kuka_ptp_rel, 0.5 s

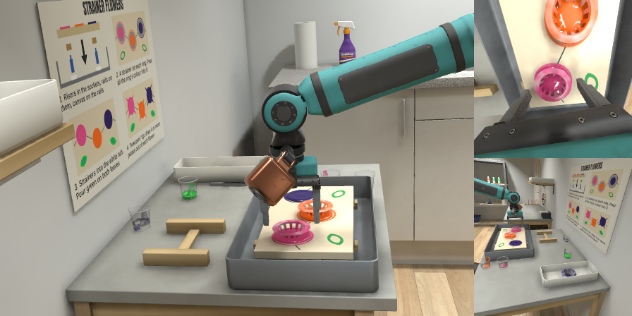R joints 1 -8 115 0 73 -91, 559 -8 95, 0 1 -100, -100 0 0, 90. Camera 543 1062 550, 10 -95 -29, -99 -8 -8

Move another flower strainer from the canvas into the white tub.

PTP_REL {A1 -0.02, A2 0.32, A3 0.75, A4 0.00, A5 -1.08, A6 0.01}
